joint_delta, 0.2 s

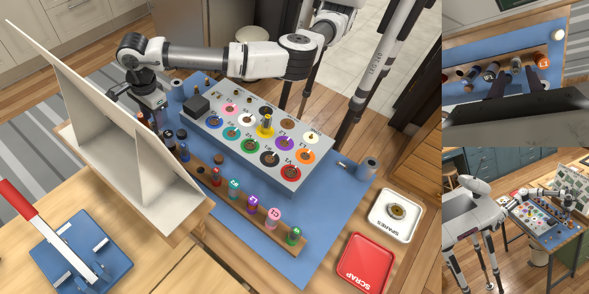R joints -15 101 91 66 80 93 128, 841 -206 965, 1 0 -100, -1 -100 0, 41. Torso joints 614. Base. Camera 1123 299 1572, -45 -39 -80, -66 75 0

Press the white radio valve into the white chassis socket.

R496482511511511482495500 B500500500
